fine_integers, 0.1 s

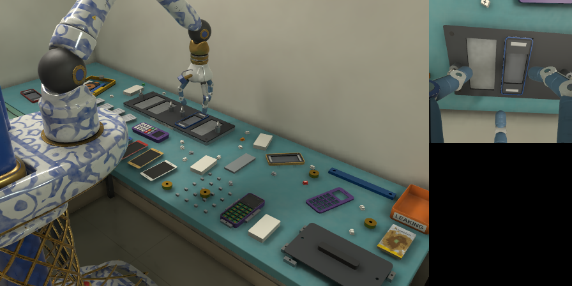R 538 -29 897, 0 1 -100, 47 88 1, 86, tips 0 -52 147, 44 26 146, -44 26 146. Base. Camera -455 -889 1516, 67 53 -51, 63 -77 2
53788,-2851,89747,-7565,-30491,-151,8647,0,-5155,14687,4418,2557,14640,-4410,2583,14633,0,0,0

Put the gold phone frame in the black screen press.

53884,-6472,90026,-12405,-28883,-147,8685,0,-5183,14688,4416,2518,14642,-4390,2560,14634,6,-6,0
